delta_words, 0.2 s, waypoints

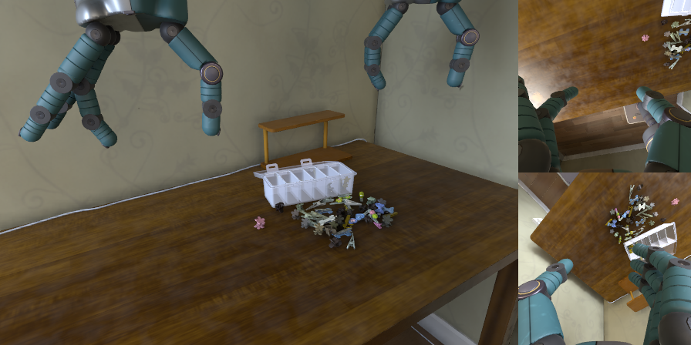R 339 107 778, -2 100 -2, -98 -2 20, 132, tips 0 -88 232, 37 73 234, 0 72 234, -37 72 234. L -175 129 528, 0 100 -1, 98 0 20, 135, tips 0 89 232, 37 -164 206, 0 -74 235, -37 -165 206. Camera 425, -2 38 92, 100 5 0

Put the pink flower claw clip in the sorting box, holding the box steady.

R left 8 down 12 away 8 cw 9 close 21t500512500i500488500m500488500r500488500 L right 11 down 14 away 12 cw 4 close 18t500491500i500500500m500512500r500500500
